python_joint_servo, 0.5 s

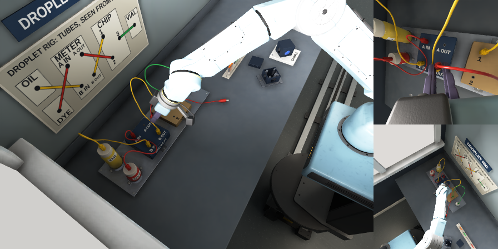R joints -10 50 35 77 -41 30 25, 674 373 962, 41 42 -81, 39 -88 -27, 12. Torso joints 494. Camera 351 620 1545, 32 -41 -85, -84 -54 -6
arm.servo_j([-0.170, 0.874, 0.605, 1.352, -0.722, 0.515, 0.442])
arm.gripper.move(0.012)
torso.move(0.494)

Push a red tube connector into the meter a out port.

arm.servo_j([-0.321, 0.960, 0.442, 1.173, -0.876, 0.579, 0.360])
arm.gripper.move(0.000)
